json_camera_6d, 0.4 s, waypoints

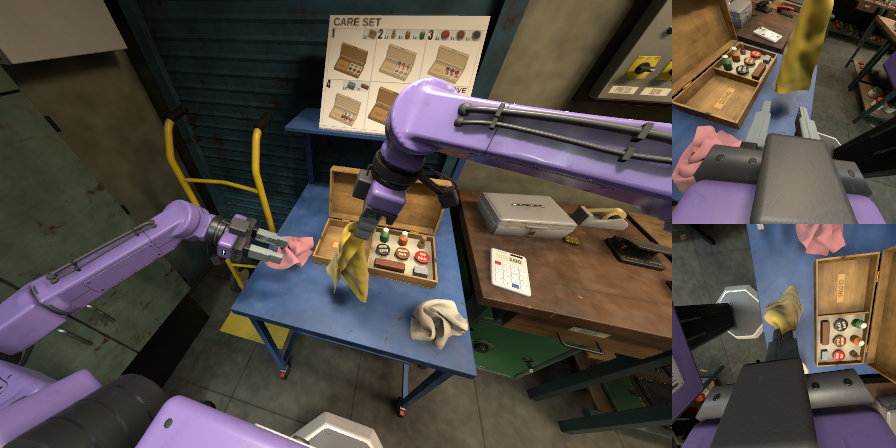R 51 12 422, -25 67 70, 17 -68 71, 2. L -133 61 528, 92 33 20, -8 69 -72, 37. Base. Camera 1412, 0 -72 -69
{"right": {"position": [0.051, 0.012, 0.422], "rotation": [-0.953, -0.297, -0.059, 0.170, -0.685, 0.709], "gripper": 0.002}, "left": {"position": [-0.133, 0.061, 0.528], "rotation": [0.375, -0.649, -0.662, -0.084, 0.687, -0.721], "gripper": 0.037}, "base": [0.000, 0.000, 0.000]}

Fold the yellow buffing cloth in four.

{"right": {"position": [0.057, -0.016, 0.393], "rotation": [-0.953, -0.297, -0.057, 0.170, -0.684, 0.709], "gripper": 0.000}, "left": {"position": [-0.133, 0.061, 0.528], "rotation": [0.387, -0.649, -0.655, -0.077, 0.686, -0.724], "gripper": 0.037}, "base": [-0.001, 0.000, 0.000]}
